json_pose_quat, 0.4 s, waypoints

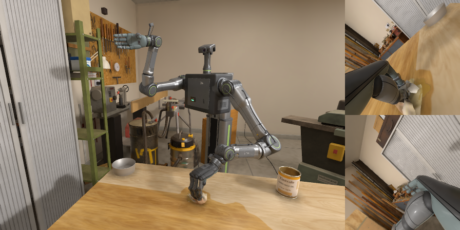R 709 59 843, 59 79 -17, 80 -60 3, 114, tips 18 -13 147, 25 124 148, 5 125 149, -15 125 145, -33 123 122. L 572 512 86, 28 14 -95, -94 26 -24, 0, tips 18 -47 149, 25 -64 151, 5 -61 149, -15 -57 145, -33 -60 130. Camera 1068 1073 645, -53 -82 -22, -84 54 0
{"right": {"position": [0.709, 0.059, 0.843], "rotation": [0.280, -0.680, -0.350, -0.581], "gripper": 0.114, "thumb": [0.018, -0.013, 0.147], "index": [0.025, 0.124, 0.148], "middle": [0.005, 0.125, 0.149], "ring": [-0.015, 0.125, 0.145], "little": [-0.033, 0.123, 0.122]}, "left": {"position": [0.572, 0.512, 0.086], "rotation": [0.155, -0.609, 0.777, -0.033], "gripper": 0.000, "thumb": [0.018, -0.047, 0.149], "index": [0.025, -0.064, 0.151], "middle": [0.005, -0.061, 0.149], "ring": [-0.015, -0.057, 0.145], "little": [-0.033, -0.060, 0.130]}}

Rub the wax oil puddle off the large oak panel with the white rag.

{"right": {"rotation": [0.281, -0.679, -0.350, -0.581]}, "left": {"position": [0.543, 0.493, 0.095], "thumb": [0.024, -0.091, 0.125], "index": [0.023, -0.036, 0.137], "middle": [0.006, -0.049, 0.143]}}
